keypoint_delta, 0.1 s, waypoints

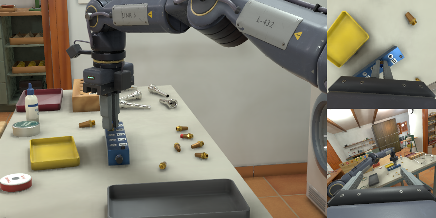R 472 12 912, -99 7 9, 10 22 97, 110. L -117 305 1101, -2 100 3, 55 -1 83, 9. Camera 353, 0 25 97, 100 2 0

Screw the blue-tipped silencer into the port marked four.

R500500500500501500500500500 L500500500497500491503500509
